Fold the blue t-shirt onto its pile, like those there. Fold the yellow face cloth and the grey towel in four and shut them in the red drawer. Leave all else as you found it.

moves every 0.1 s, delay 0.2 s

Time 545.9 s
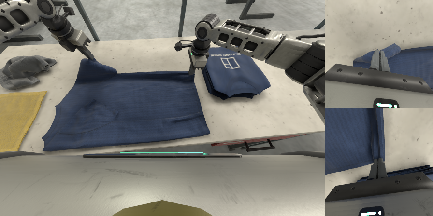C562 R537601354499600510490490599001e591542300 L417584361506597525596502471003e386531280 E500562

R501495494502500500500 L502485483500497500500
R501495494502500500500 L501486483500497500500
R501495494502500500500 L501486482499496500500
R500495494502500500500 L502486482499496500500
R500495494503500500500 L502486482500497500500
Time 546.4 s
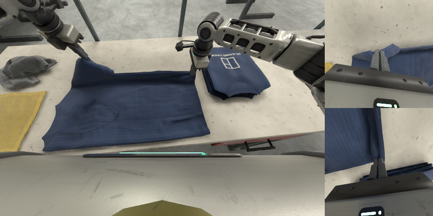C562 R538599350499599513490487599001e595541298 L417575351504597526597502476003e381528273 E500562

R501495494 L502487482500497500500
R501496493502500501500 L502487481500497500500
R501496493502500501500 L502487481500497500500
R501496493502500500500 L502487481500497501500
R500496494502500500500 L502489483499497500500
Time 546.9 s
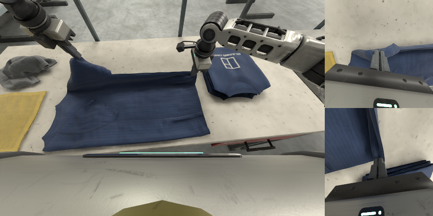C562 R538596347499598518491482598001e598540296 L419568341502597526598502482003e378526267 E500562

R500498496 L500493489499498500500
hold
R500500500 L500500500
hold
R500500500501500500500
